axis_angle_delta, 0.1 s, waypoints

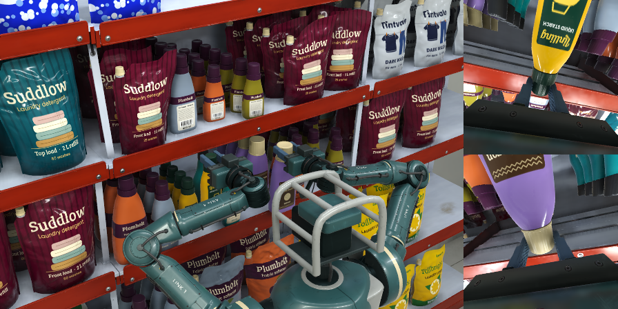R 422 -190 1278, 100 -6 0, 6 100 1, 46. L 409 76 1333, 100 -1 1, 1 100 0, 31. Base. Camera -830 854 2121, 73 -50 -47, -56 -83 0

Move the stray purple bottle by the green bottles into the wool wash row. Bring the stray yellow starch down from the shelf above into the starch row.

right position: -0.1 1.2 0.1; rotation: -0.19 -0.84 0.51 0.5; gripper: 3.7
left position: 0.0 0.0 -6.1; rotation: -0.18 0.01 -0.98 3.7; gripper: 0.0
base: 0.0 0.0 0.0
